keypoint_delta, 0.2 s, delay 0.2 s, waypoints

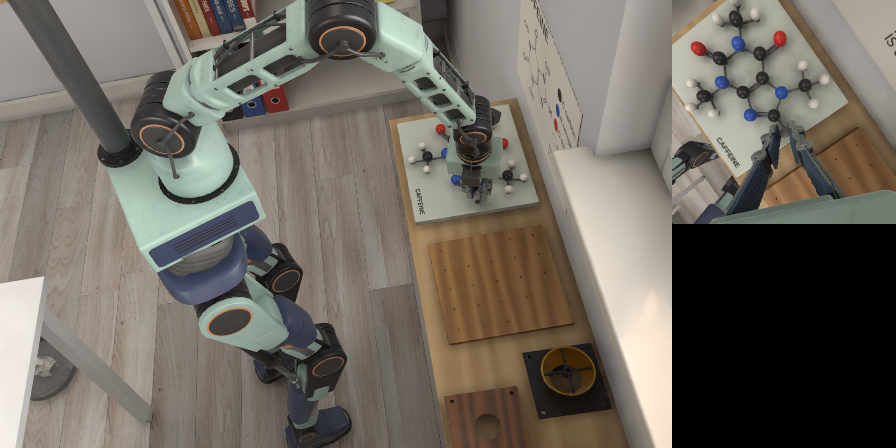R 94 1205 887, 5 98 20, 97 0 -26, 16. Base. Camera 1260, -13 81 57, 99 16 0

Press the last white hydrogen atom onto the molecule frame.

R500512500515501496485501504 B500501500
